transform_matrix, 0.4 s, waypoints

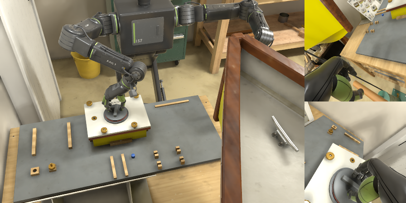R 450 -232 153, 0 0 -100, -22 -98 0, 32, tips 15 23 125, 21 70 126, 4 70 125, -12 71 122, -28 73 109. L 476 378 192, 1 -1 -100, -80 60 -1, 22, tips 15 -21 124, 15 -73 125, 7 -43 74, -10 -40 66, -21 -39 60. Base. Camera 1373 -308 1095, -69 18 -70, 25 97 1
right matrix: 0.976 -0.217 0.002 0.450 -0.217 -0.976 0.001 -0.232 0.002 -0.001 -1.000 0.153; gripper: 0.032; thumb: 0.015 0.023 0.125; index: 0.021 0.070 0.126; middle: 0.004 0.070 0.125; ring: -0.012 0.071 0.122; little: -0.028 0.073 0.109
left matrix: -0.596 -0.803 0.006 0.476 -0.803 0.596 -0.005 0.378 0.000 -0.008 -1.000 0.192; gripper: 0.022; thumb: 0.015 -0.021 0.124; index: 0.015 -0.073 0.125; middle: 0.007 -0.043 0.074; ring: -0.010 -0.040 0.066; little: -0.021 -0.039 0.060
base: 0.000 0.000 0.000

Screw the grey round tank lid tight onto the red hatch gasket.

right matrix: 0.999 0.039 0.002 0.450 0.039 -0.999 0.000 -0.233 0.002 0.000 -1.000 0.168; ring: -0.013 0.072 0.121
left matrix: -0.596 -0.803 0.007 0.476 -0.803 0.596 -0.006 0.378 0.001 -0.009 -1.000 0.192; thumb: 0.015 -0.020 0.124; ring: -0.010 -0.041 0.065
